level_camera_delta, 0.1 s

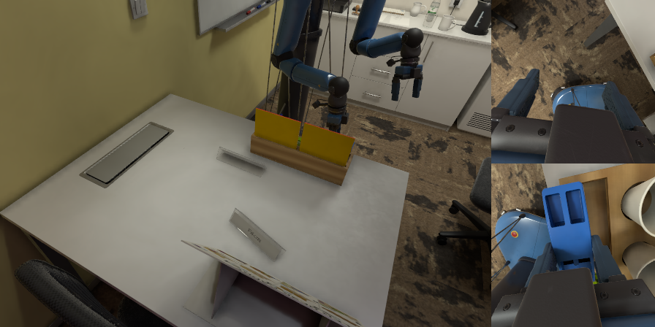R 393 753 976, 15 99 -7, -47 0 -88, 52. L 687 623 1099, 11 93 -36, -96 0 -30, 94. Base. Camera 1144, 2 68 73, 100 -3 0

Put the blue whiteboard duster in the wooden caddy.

R485509471500500500490 L500500500500500500500 B500500500
